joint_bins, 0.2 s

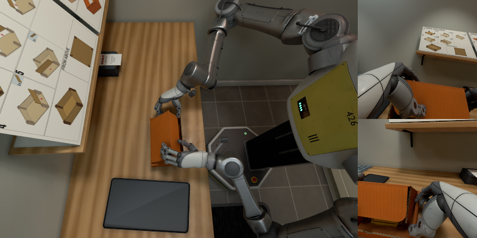R joints 45 59 -70 124 24 -52 109, 584 -117 100, 0 54 -84, 99 -13 -8, 58, tips 13 14 134, 25 88 136, 7 88 135, -11 89 131. L joints 18 29 -53 122 -34 -59 110, 571 29 166, 57 -61 -56, -82 -38 -42, 60, tips 13 -15 134, 25 -90 136, 6 -91 135, -11 -96 131. Torso joints 787. Base. Camera 570 160 814, -4 -34 -94, -100 4 3

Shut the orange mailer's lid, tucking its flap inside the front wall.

131 130 129 133 132 124 128 126 128 128 128 129 128 127 128 128 128 128 128 128 111 122 128 110 76 149 144 140 128 127 128 128 128 128 128 128 128 128 128 128 128 128 128 128
